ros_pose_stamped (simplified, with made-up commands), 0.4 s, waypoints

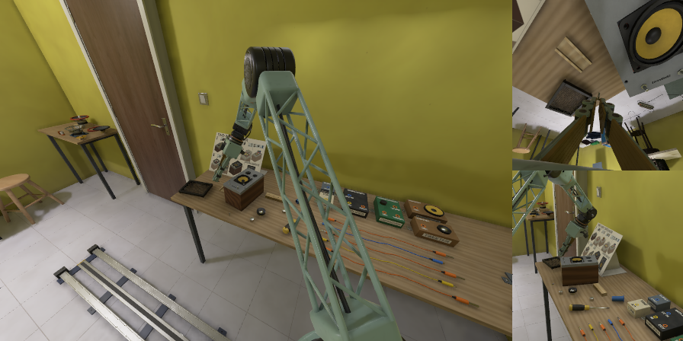R 916 57 145, -4 54 -84, -99 11 12, 7. Base. Head -24 32. Camera 62 174 722, 77 -34 -54, -40 -92 0
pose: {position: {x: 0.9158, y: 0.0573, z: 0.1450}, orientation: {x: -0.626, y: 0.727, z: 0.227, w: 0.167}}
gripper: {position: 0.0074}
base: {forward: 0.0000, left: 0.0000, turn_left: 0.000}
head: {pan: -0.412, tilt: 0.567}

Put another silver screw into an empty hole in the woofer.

pose: {position: {x: 0.8919, y: 0.0137, z: 0.1958}, orientation: {x: -0.596, y: 0.614, z: 0.379, w: 0.351}}
gripper: {position: 0.0000}
base: {forward: 0.0000, left: -0.0001, turn_left: 0.000}
